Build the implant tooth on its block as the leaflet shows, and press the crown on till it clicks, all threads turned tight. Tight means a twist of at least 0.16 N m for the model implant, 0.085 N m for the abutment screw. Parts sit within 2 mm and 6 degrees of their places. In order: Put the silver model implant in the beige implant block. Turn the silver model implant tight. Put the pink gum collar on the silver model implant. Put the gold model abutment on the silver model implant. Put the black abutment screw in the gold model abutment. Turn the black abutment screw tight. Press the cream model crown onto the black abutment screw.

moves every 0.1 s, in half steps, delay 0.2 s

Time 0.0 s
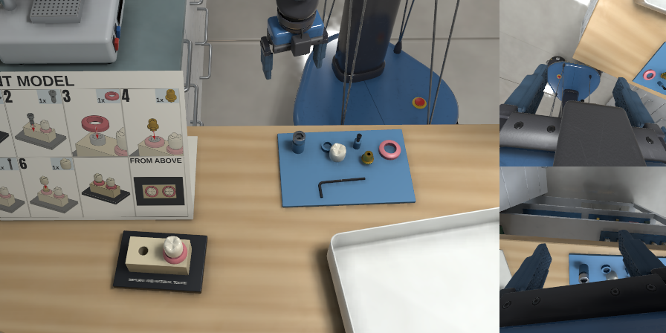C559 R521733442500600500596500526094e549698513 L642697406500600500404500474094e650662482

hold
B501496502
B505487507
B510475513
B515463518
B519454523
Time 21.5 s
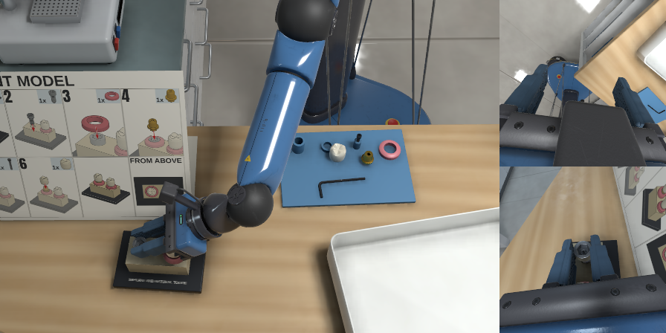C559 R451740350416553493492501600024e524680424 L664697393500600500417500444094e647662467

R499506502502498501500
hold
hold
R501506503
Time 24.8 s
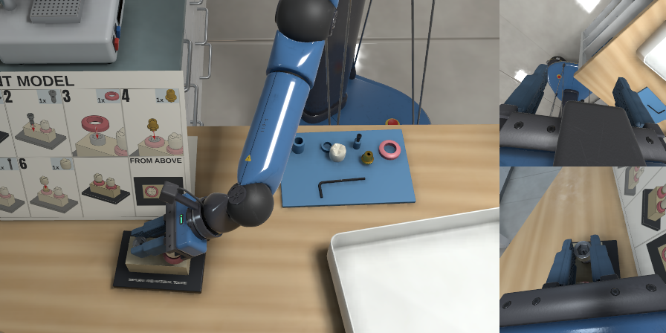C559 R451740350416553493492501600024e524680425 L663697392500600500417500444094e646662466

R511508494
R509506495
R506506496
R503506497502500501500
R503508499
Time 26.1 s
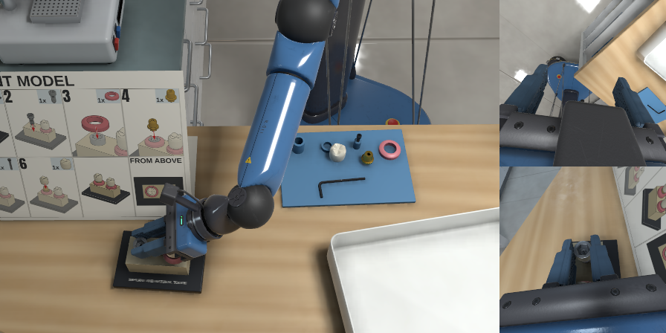C559 R451740349416553494493501600024e524679424 L664697392500600500417500444094e647662467

R502508501
R501508503
hold
R502508501
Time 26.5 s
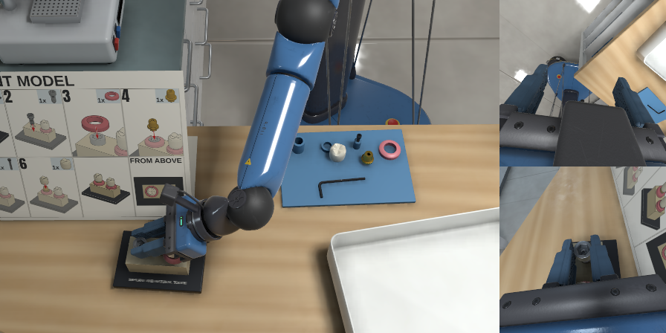C559 R451740349416553495494500600024e523679423 L664697392500600500417500444094e647662466

R500508500
R499508504
R500506504
R503506503
hold
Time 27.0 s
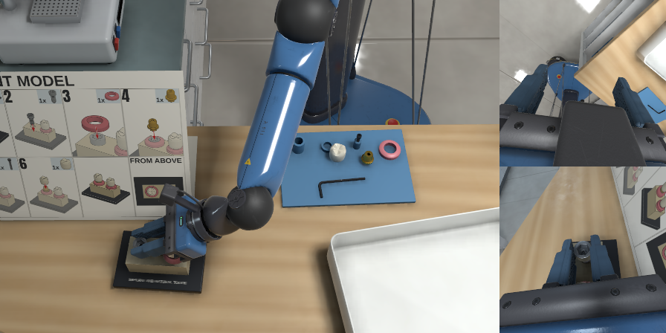C559 R451740349416553495494501600024e523679423 L664697393500600500417500444094e647662467

R503508503
R505506504
R506506502
R504508500
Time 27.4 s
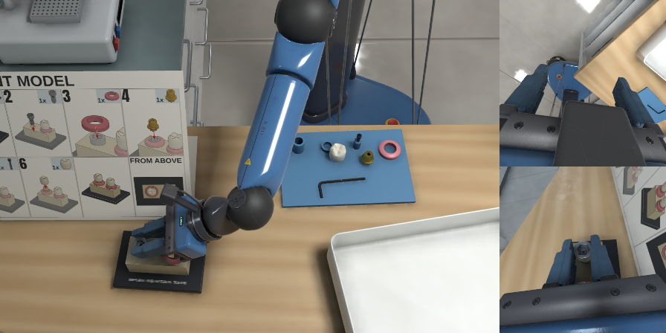C559 R451740350416553495494501600024e524679423 L664697392500600500417500444094e647662466

hold
R503508499
R503506497
R501506498
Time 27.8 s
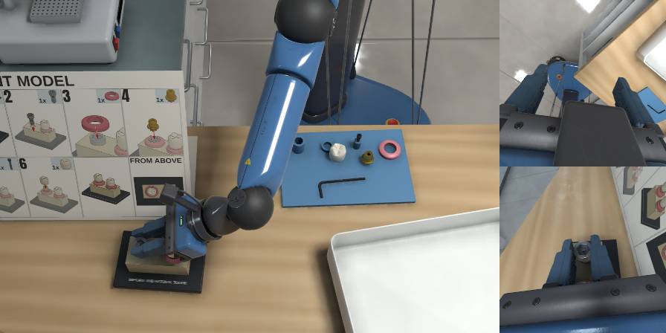C559 R451740350416553495494501600024e523679423 L664697393500600500417500444094e646662467

R501508498
R499506497
R498506499
R499506502
R499506502
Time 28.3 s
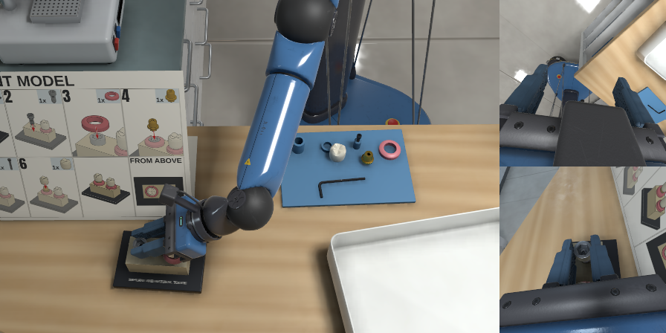C559 R451740349416554495494500600024e523678422 L664697393500600500417500444094e647662467

hold
R499506504
R500506506
R501506507
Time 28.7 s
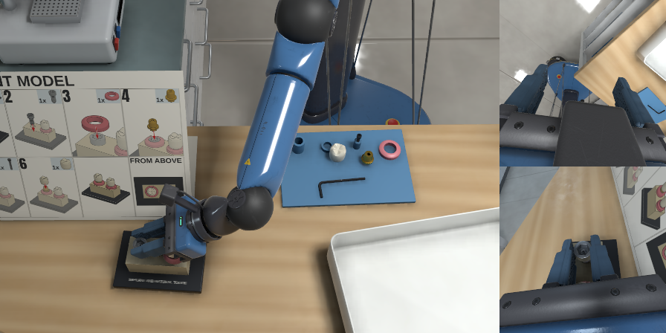C559 R451740349416554495494500600024e523679423 L664697392500600500417500444094e647662467

R503506508
hold
R505508509
R508508507
R508508507502500501500
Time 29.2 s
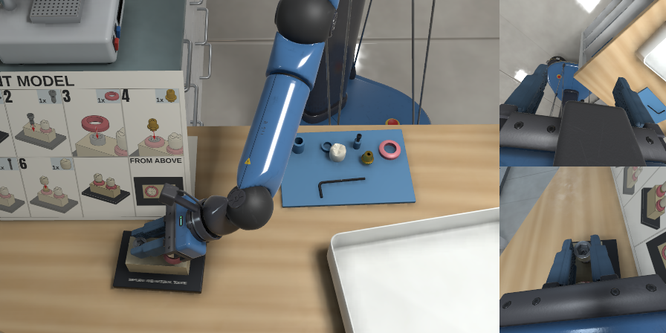C559 R451740350416554495494501600024e524679424 L664697392500600500417500444094e647662466

R509508506
R511508504
R512508503
R510508502
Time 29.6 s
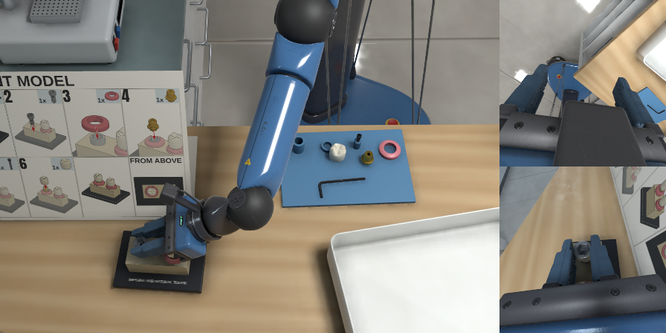C559 R451740350416554495495501600024e524679423 L663697392500600500417500444094e646662466

R508508501502502501500
R504508500502504501500
R503508499504504501500
R500508500
